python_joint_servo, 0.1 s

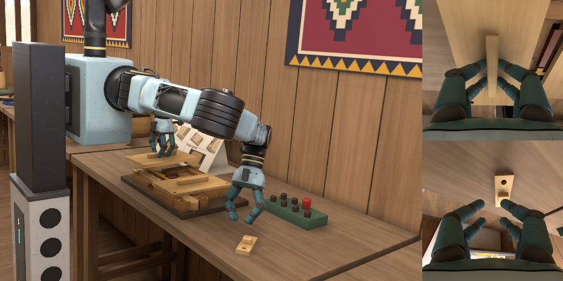R joints 82 88 -103 121 -99 96 -87, 290 -409 876, -33 -20 -92, 53 -85 -1, 25, tips 18 -21 131, 19 21 131, -19 21 131, -19 -21 131. L joints 88 50 -99 125 -97 83 -12, 372 147 907, 0 1 -100, 5 -100 -1, 11, tips 19 13 129, 19 -14 130, -19 -14 130, -19 13 131. Torso joints 696. Base. Camera -431 -1203 1313, 59 78 -22, 80 -59 6
right.servo_j([1.440, 1.529, -1.789, 2.116, -1.736, 1.670, -1.520])
right.gripper.move(0.025)
right.move_thumb(0.018, -0.021, 0.131)
right.move_index(0.019, 0.021, 0.131)
right.move_middle(-0.019, 0.021, 0.131)
right.move_ring(-0.019, -0.021, 0.131)
left.servo_j([1.539, 0.878, -1.731, 2.182, -1.697, 1.442, -0.210])
left.gripper.move(0.011)
left.move_thumb(0.019, 0.013, 0.129)
left.move_index(0.019, -0.014, 0.130)
left.move_middle(-0.019, -0.014, 0.130)
left.move_ring(-0.019, 0.013, 0.131)
torso.move(0.696)
base.move(0.000, 0.000, 0.000)

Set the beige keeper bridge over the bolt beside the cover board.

right.servo_j([1.422, 1.587, -1.790, 2.084, -1.789, 1.676, -1.640])
right.move_ring(-0.019, -0.020, 0.131)
left.servo_j([1.512, 0.632, -1.709, 2.076, -1.700, 1.443, -0.112])
left.gripper.move(0.000)
left.move_thumb(0.019, -0.013, 0.114)
left.move_index(0.019, 0.027, 0.100)
left.move_middle(-0.019, 0.027, 0.100)
left.move_ring(-0.019, -0.027, 0.101)
